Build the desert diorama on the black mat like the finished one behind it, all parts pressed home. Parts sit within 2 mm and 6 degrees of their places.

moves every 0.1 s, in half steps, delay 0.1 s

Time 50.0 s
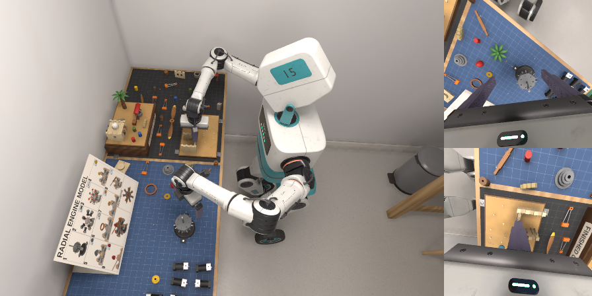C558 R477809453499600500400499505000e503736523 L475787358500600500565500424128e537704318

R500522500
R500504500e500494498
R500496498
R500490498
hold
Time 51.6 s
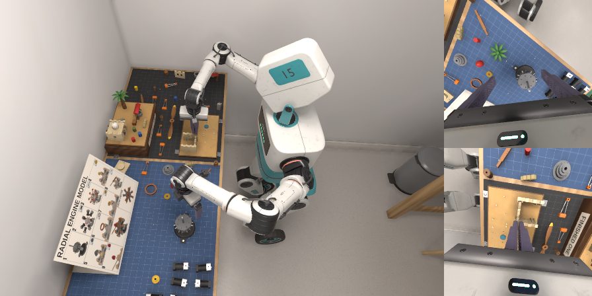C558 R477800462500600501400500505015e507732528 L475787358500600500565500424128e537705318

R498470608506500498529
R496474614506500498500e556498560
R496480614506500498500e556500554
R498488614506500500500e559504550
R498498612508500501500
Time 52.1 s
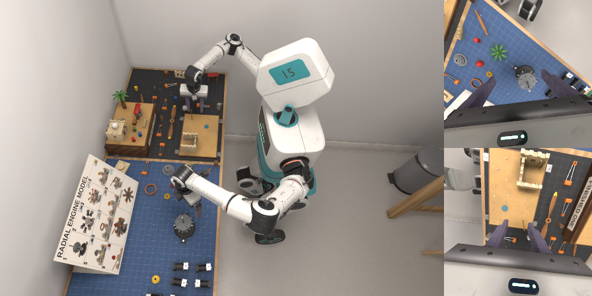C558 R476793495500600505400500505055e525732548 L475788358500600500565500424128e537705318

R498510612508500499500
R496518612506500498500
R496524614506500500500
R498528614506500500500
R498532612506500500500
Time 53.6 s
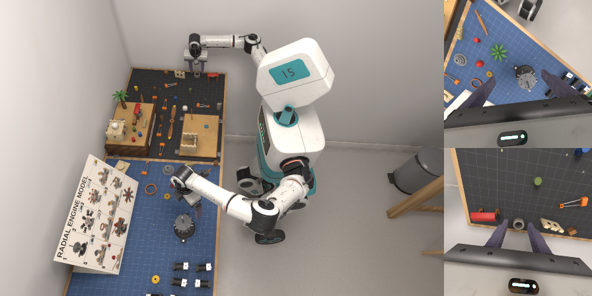C558 R474813580501598519400501505055e548743561 L475787358500600500565500424128e537705318

R496508526
hold
R500500502
hold
hold
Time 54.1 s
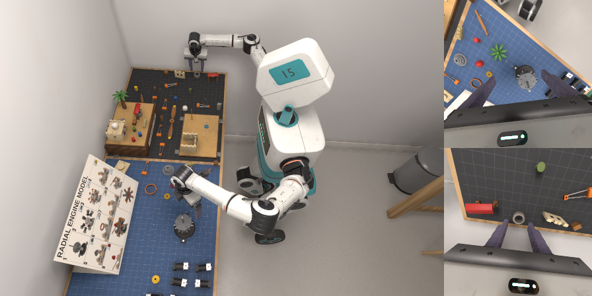C558 R473814585501598520400500505055e547743561 L475787358500600500565500424128e537705318

R498512498
R498526498
R500536498
R500538500
R498530500
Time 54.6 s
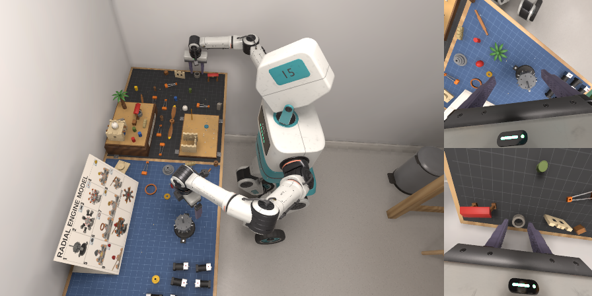C558 R473820585501598520400500505055e546744561 L475787358500600500565500424128e537705318

R500518500
R500506498
R500502498
hold
R500500500500500500475
hold
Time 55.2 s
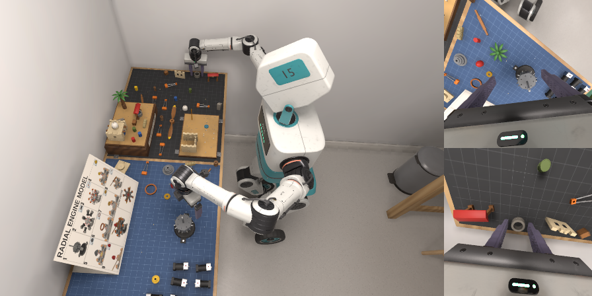C558 R473823585501598520400500505055e546745560 L475787358500600500565500424128e537705318

hold
hold
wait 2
R500496500500500500492
R500476500
R500452498
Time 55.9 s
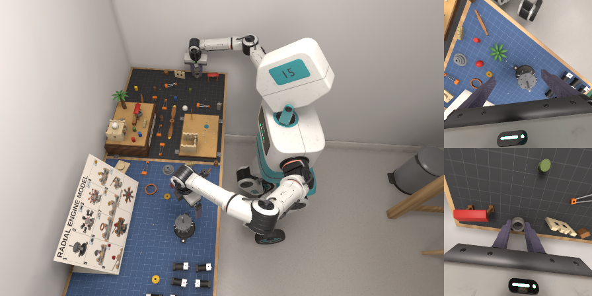C558 R473823585501598520400500505037e546745560 L475787358500600500565500424128e537705318

R503434486
R506430470
R510442447
R513456427
R516470409
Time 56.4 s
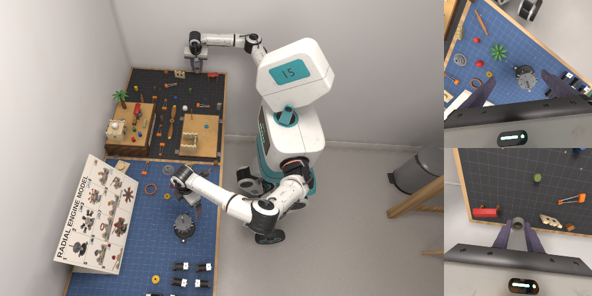C558 R474807578501598521400500505036e549743561 L475787358500600500565500424128e537705318

R517480397
R517488393
R517494393
R517502393e484490493
R517506393e476488492
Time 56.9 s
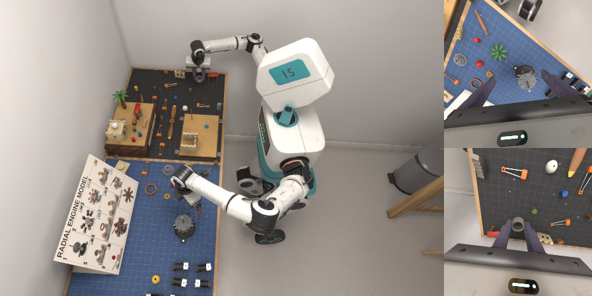C558 R479802549501598521400500505036e548742561 L475787358500600500565500424128e537705318

R517508393e467488488
R519510393
R517512393
R517514395
R517516393
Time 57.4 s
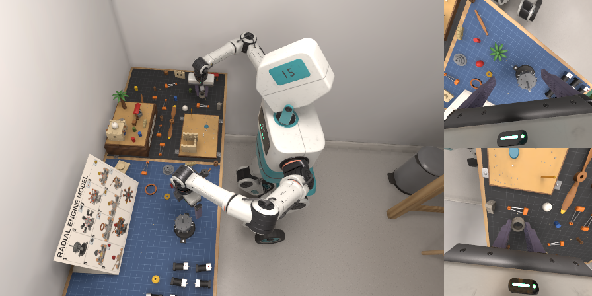C558 R484804523501598521400500505036e540739558 L475787358500600500565500424128e537705318

R517516395
R517516397e435488457
R517518403e437488454
R514520417e443494452
R510522437
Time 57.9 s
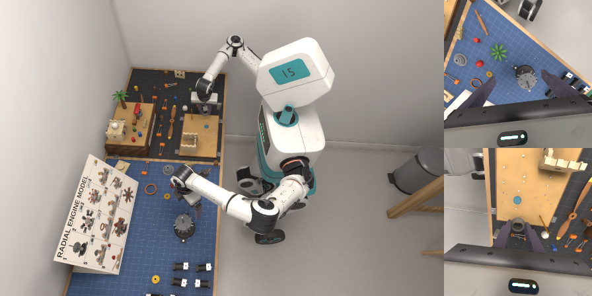C558 R489808495501598521400500505036e523737547 L475787358500600500565500424128e537704318

R507520458
R504520476
R501518490
R500516496
R500510500
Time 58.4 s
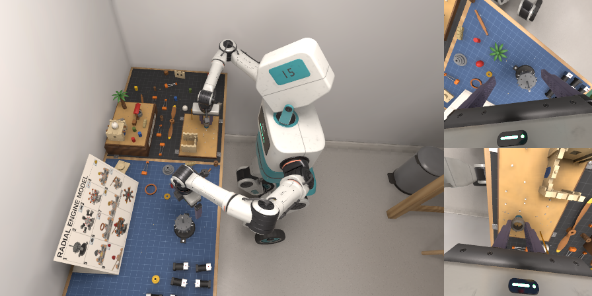C558 R491814484501598521400500505036e515738540 L475787358500600500565500424128e537705318

hold
hold
hold
R500508500
R500516500
R500518502
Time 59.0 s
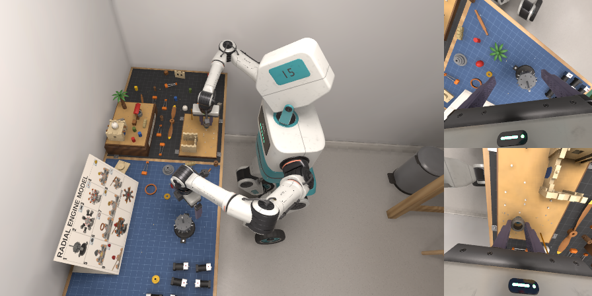C558 R491816484501598521400500505036e515739540 L475787358500600500565500424128e537705318

R500518500
R500520500
R500522500
R500530500
R500534500
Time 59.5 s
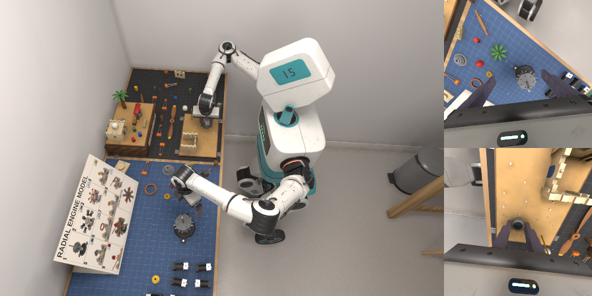C558 R491819484500598521400499505037e515741540 L475787358500600500565500424128e537704318

hold
hold
R502514502
R502502502
R502500502
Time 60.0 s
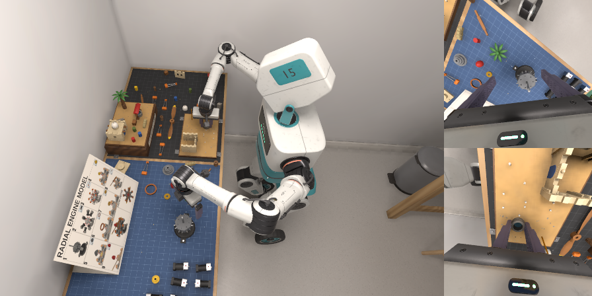C558 R490820484501598521400500506036e514741540 L475788358500600500565500424128e537705318

hold
hold
hold
R500500502498500498512
hold
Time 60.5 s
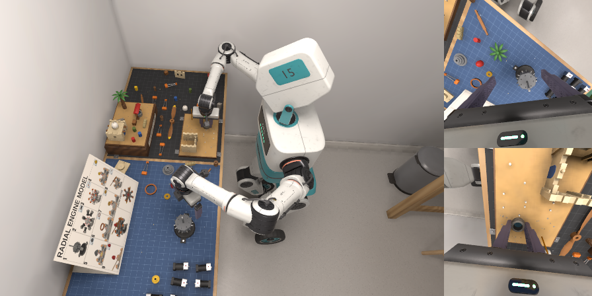C558 R490820484501598520400500505036e515741540 L475787358500600500565500424128e537705318

R500500502500500500500
hold
hold
hold
R500496498
R500478500
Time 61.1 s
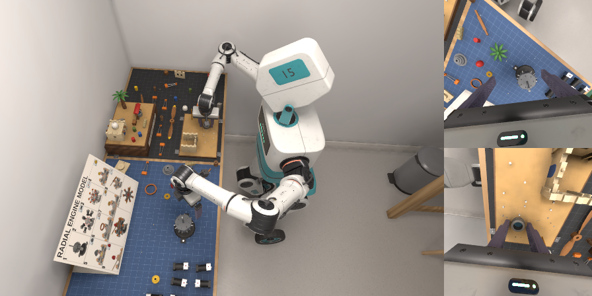C558 R490820484501598520400500505048e515741540 L475787358500600500565500424128e537705318

R502460498
R505460484498500500500
R508470467496500500490e487480483
R512480443494500500500
R517488423492500499500
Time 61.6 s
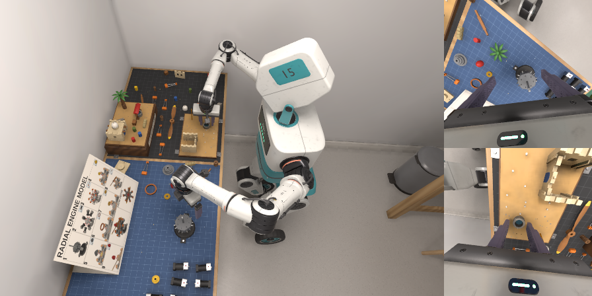C558 R492812479501598518400500505048e513737537 L475787358500600500565500424128e537705318

R523496403492500501500
R524502391490500501500
R526506388488500499500e457498429
R526508388486500501500
R526508392486500501500
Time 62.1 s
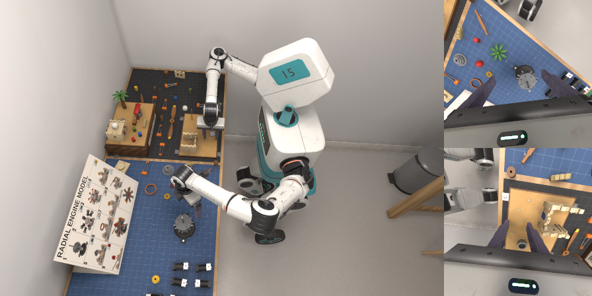C558 R498812452501599510400500505048e500736518 L475788358500600500565500424128e537705318

R523510395488500501500
R520512413490500501500
R515510431492500501500
R509506455494500500500
R506506474
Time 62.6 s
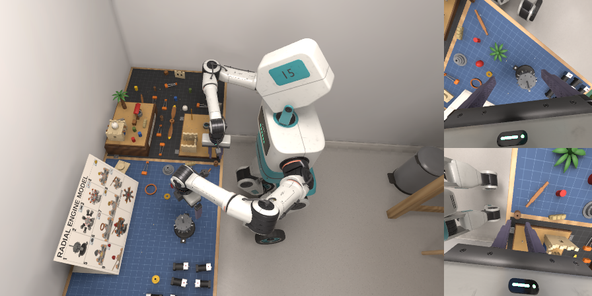C558 R504814428500600502400500505038e495739501 L475787358500600500565500424128e537705318

R503504490
R500502498498500500500
hold
hold
R500514500
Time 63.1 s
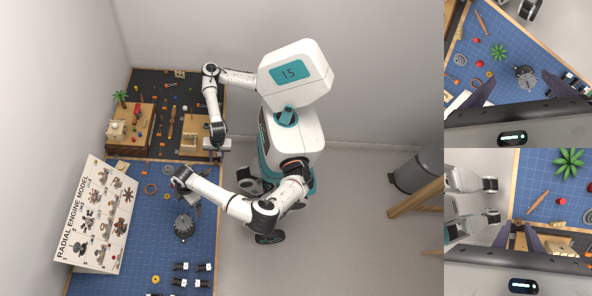C558 R504815426500600500400500505038e495740500 L475787358500600500565500424128e537705318

R500528500
R500538500
R498538500
R500530502
R500518500
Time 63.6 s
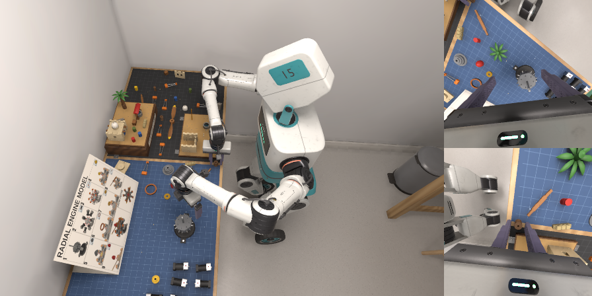C558 R504822426500600500400500505038e495744500 L475787358500600500565500424128e537705318

R500510500
hold
hold
R500498500500500502475
hold
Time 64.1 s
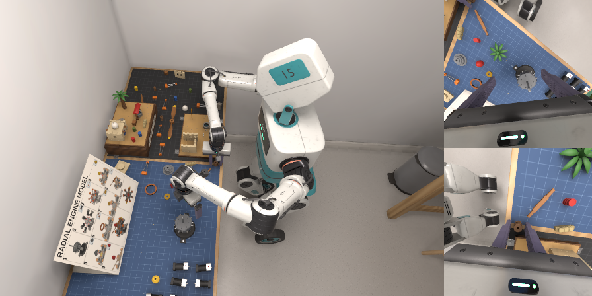C558 R504825426500600500400500505038e495745500 L475787358500600500565500424128e537705318

hold
hold
hold
hold
R500496500
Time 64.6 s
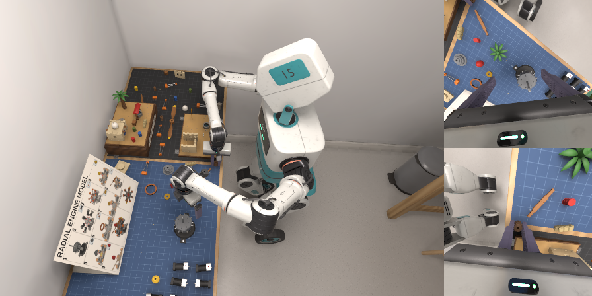C558 R504824426499600500400499505021e495745500 L475787358500600500565500424128e537705318

R500480500500500500491
R500460502
R495444514500504498500
R488438527500508498500e510460535
R477442546500514500500
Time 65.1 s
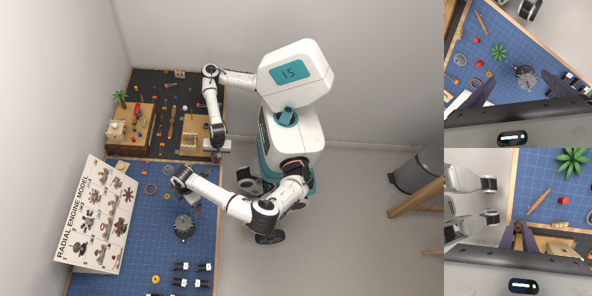C558 R504817427500600500400500506021e495741502 L475787358500600500565500424128e537705318

R467450566500522500500
R460458581500528500500
R456464591502530500500
R455468595502530498500
R453470595502530500500
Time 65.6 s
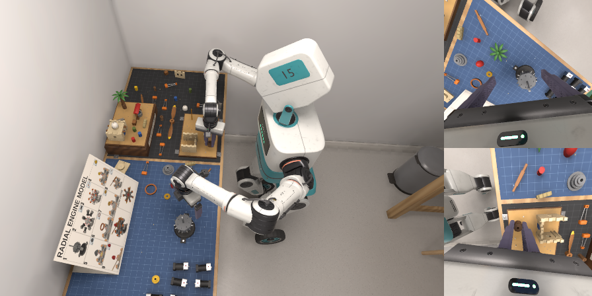C558 R493803448500600500405500530021e505734525 L475787358500600500565500424128e537705318

R453474595500530500500
R455478595502530500500
R453482593502530500500e544498553
R453482593502530500500e543498547
R456484591502530500500e539498539
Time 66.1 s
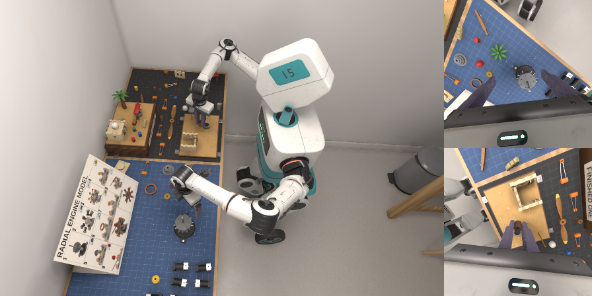C558 R482797471500600499415500553021e515734539 L475787358500600500565500424128e537705318

R458488587502528500500
R463490574502524502500
R472494558502518502500
R481498537500512500500
R490502521500508500500
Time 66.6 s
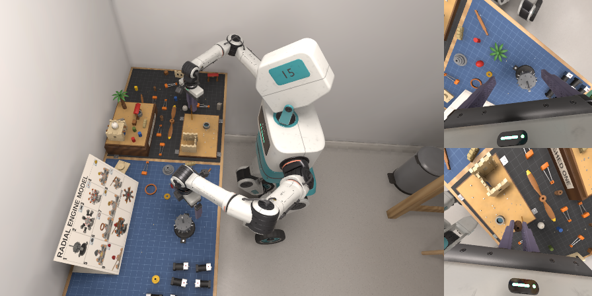C558 R471793494500600500431500573021e524735547 L475787358500600500565500424128e537705318

R495506510
R498510502
hold
hold
hold
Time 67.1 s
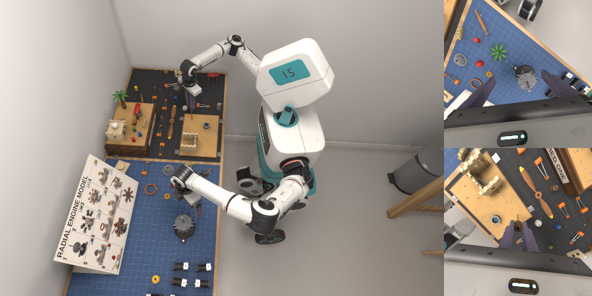C558 R470795496500600500433500574021e524736548 L475787358500600500565500424128e537705318

R502504500
R502508498500500502500
R500512500
R500514500
R500518500
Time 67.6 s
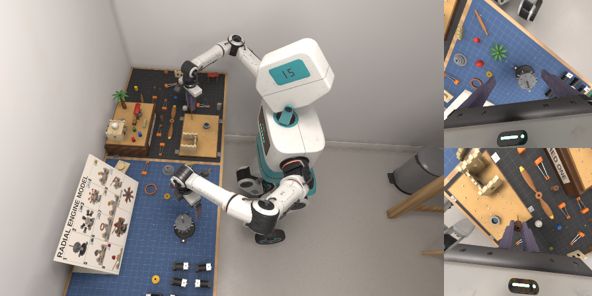C558 R470797496499600500433499574021e524736548 L475787358500600500565500424128e537705318

R500524500
R502528500
R502534500
R502544500
R502552500
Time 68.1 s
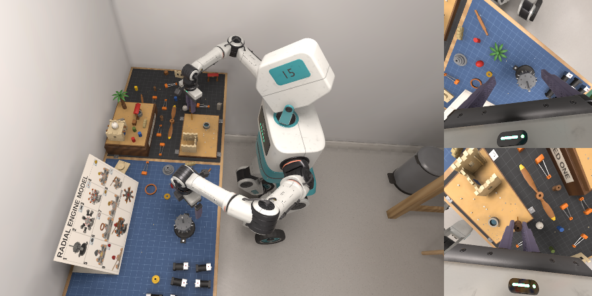C558 R470803495498600500433499574021e524739549 L475787358500600500565500424128e537705318

R502556500
R502558500
R502558500
R502556500e496510498
R502548500
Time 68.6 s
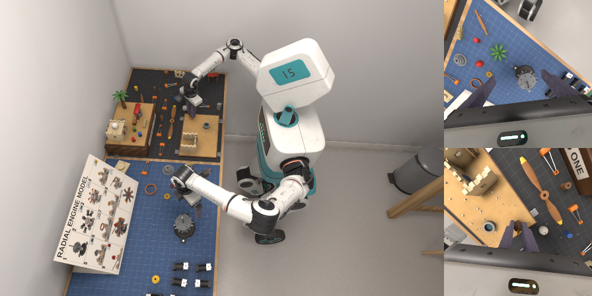C558 R470814495498600500433499574021e524742549 L475787358500600500565500424128e537705318

R502540500
R502538500
R502536500
R502530500
R502528500
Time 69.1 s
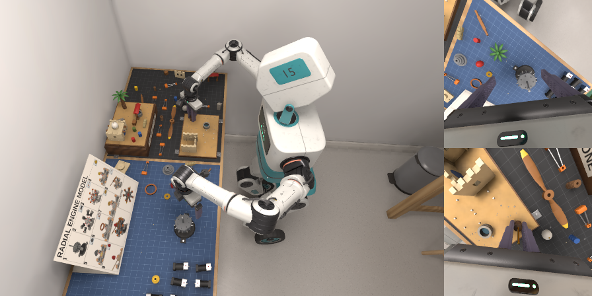C558 R470821495498600500433499574021e524744548 L475787358500600500565500424128e537704318

hold
hold
R502516500
R502504500
R502502500
hold
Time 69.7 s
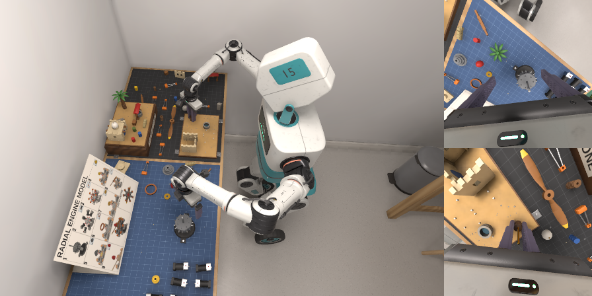C558 R470821495499600500433499574021e524744548 L475788358500600500565500424128e537704318

hold
hold
R502502500500500498511
hold
hold
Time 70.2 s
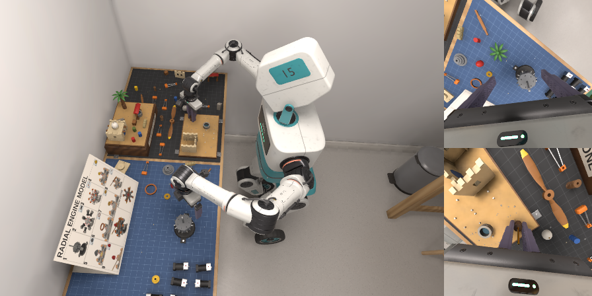C558 R470821495499600500433499574021e524744548 L475787358500600500565500424128e537704318

hold
R498494500
R498470500
R500444500
R500422500
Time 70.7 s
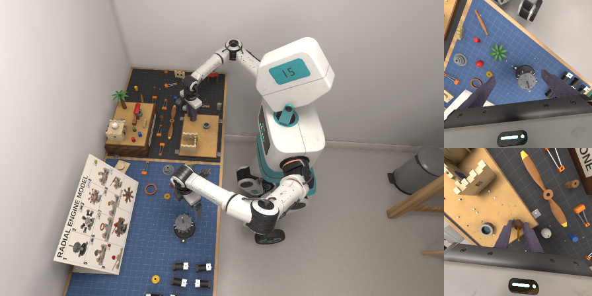C558 R470815496499600500433500574032e524742549 L475787358500600500565500424128e537704318

R500412498
R499412484500504500500
R500420468500508500497e481468481
R500438444500512500500e470468470
R501460422500516500500e459472457
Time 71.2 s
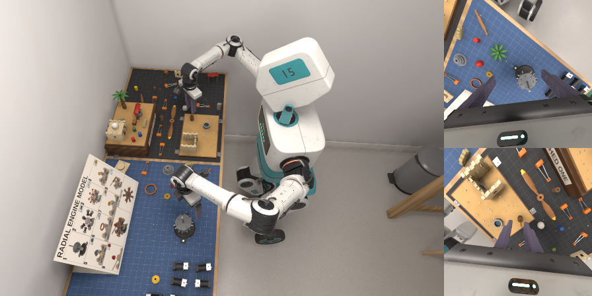C558 R470795491499600500436499577032e522736547 L475788358500600500565500424128e537704318

R501482404500520498500e450474444
R501496394500524500500e444482434
R502510388500526500500e445490428
R500520388498526500500
R500530388498524500500
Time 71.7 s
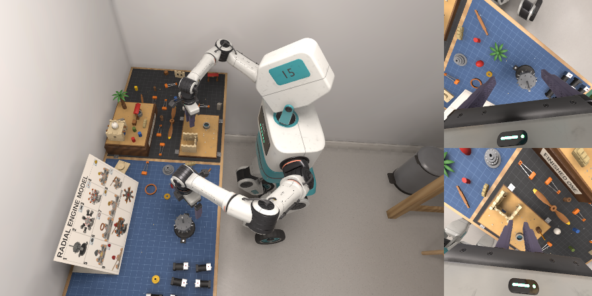C558 R471792463499600501454499589029e509730531 L475787358500600500565500424128e537705318

R502536390498524500500
R502540392498524500500
R501544396498524500500
R500548414500520502500
R501550434500514502500
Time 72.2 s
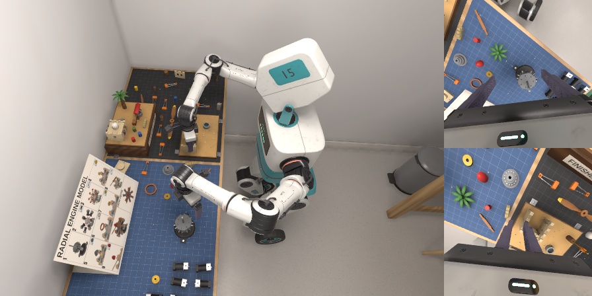C558 R471803434500600500475500597029e497733507 L475787358500600500565500424128e537705318

R499548456498510500500
R498542474
R499532490498502502500
R500520498
hold
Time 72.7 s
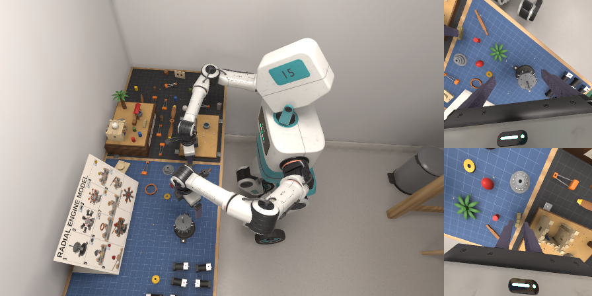C558 R471814425500600500481500598029e494738497 L475787358500600500565500424128e537705318

R500502500
hold
hold
R500514500
R500530498
R500542498
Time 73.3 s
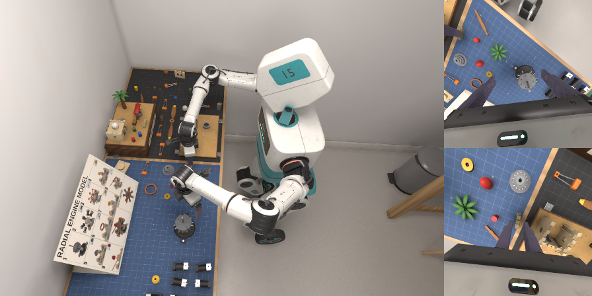C558 R471817426500600500481500598029e494740497 L475787358500600500565500424128e537705318

R500544500
R500534502
R500520502500502500479
R500508500
R500502498500500500500
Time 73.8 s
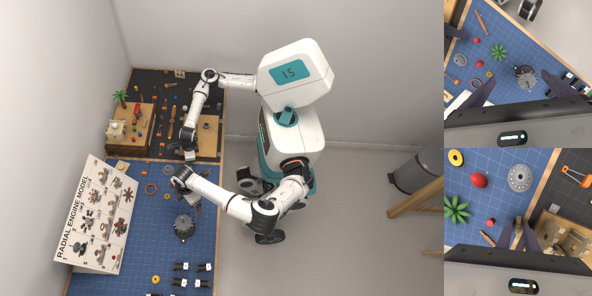C558 R471825426500600500482500598021e494745496 L475787358500600500565500424128e537705318

hold
R500500500
hold
R500496500
R500474500e500478498
R500448502500498500500
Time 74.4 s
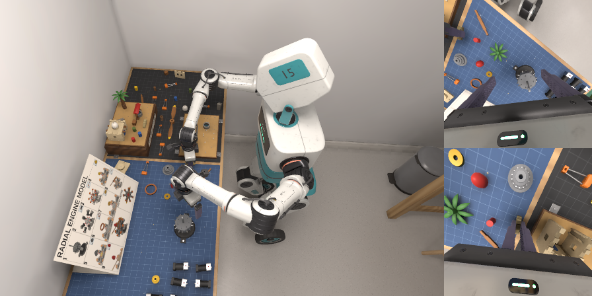C558 R471823425500600500481500598012e494743496 L475788358500600500565500424128e537705318

R507430511500492500500
R515422521500482498500
R524422534500470498500
R533430546502458500500
R542450559502448500500
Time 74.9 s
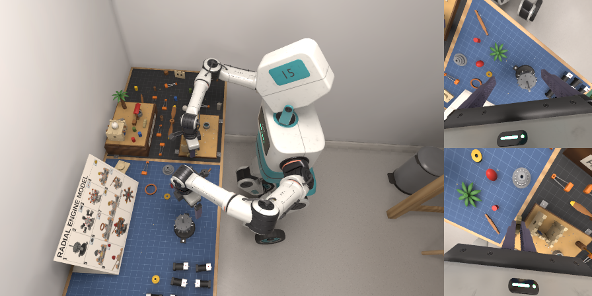C558 R475805431500600499465500594012e496734502 L475787358500600500565500424128e537705318

R545472567502442498500
R547494569500440498500
R547508569500438498500
R547522569502438498500
R547532567502440498500
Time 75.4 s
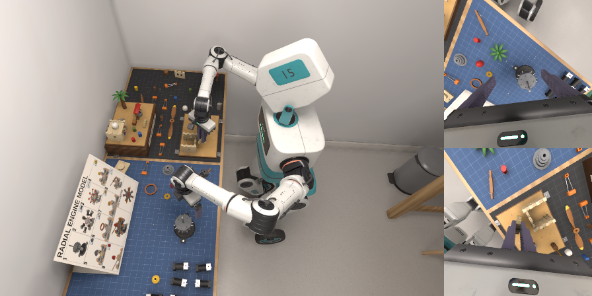C558 R487801449499600499420500561012e503733521 L475787358500600500565500424128e537705318

R548538565502442498500
R544542563500444500500e542520559
R536544555500452500500
R529542542500462498500
R520538527502474498500
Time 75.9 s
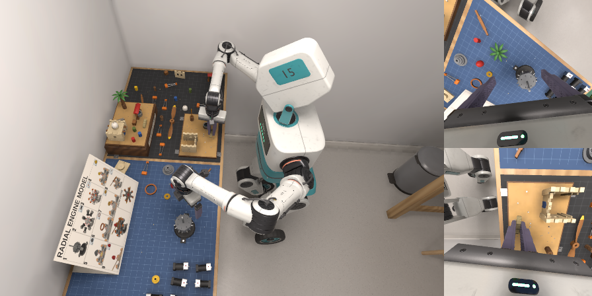C558 R499813467500600499401500512012e515740540 L475787358500600500565500424128e537705318

R511532515502486500500
R504524506500494500500
R500514502
hold
R500502500
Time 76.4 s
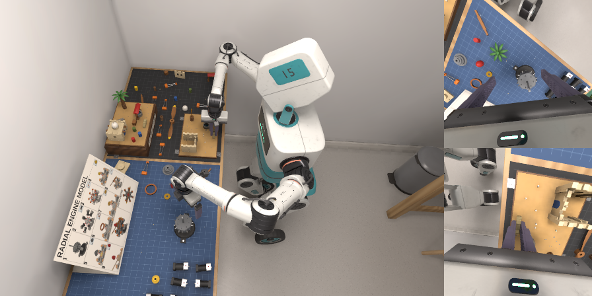C558 R501818469500600500400500505012e516743542 L475787358500600500565500424128e537705318

hold
hold
R500504500
R498508502500500498500
R498510502
R500514500
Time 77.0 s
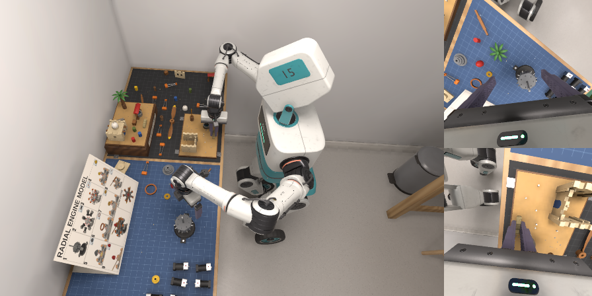C558 R501820469501600500400501505012e516743542 L475787358500600500565500424128e537705318

R500520498
R502524500
R500526500
R500534500
hold
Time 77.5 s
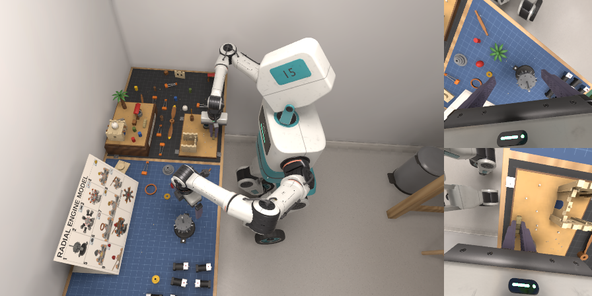C558 R501822469500600500400500505013e516745542 L475787358500600500565500424128e537704318

R500532500
R500518500
R500506500
R500504500
R500502500
